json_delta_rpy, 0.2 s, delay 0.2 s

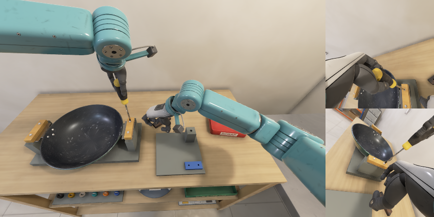R 459 3 142, 0 0 -100, 48 88 0, 23, tips 16 21 106, 17 73 108, 6 44 74. L 516 122 299, 0 -1 -100, -83 -56 0, 23, tips 15 -26 125, 24 -64 126, 6 -63 126. Base. Head -3 46. Camera 145 -4 576, 70 -4 -72, -5 -100 0

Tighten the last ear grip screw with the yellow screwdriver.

{"left": {"position": {"x": -1.8, "y": 1.1, "z": 0.1}, "rotation": {"roll": -0.2, "pitch": -0.1, "yaw": 25.3}, "grip": 0.08}}
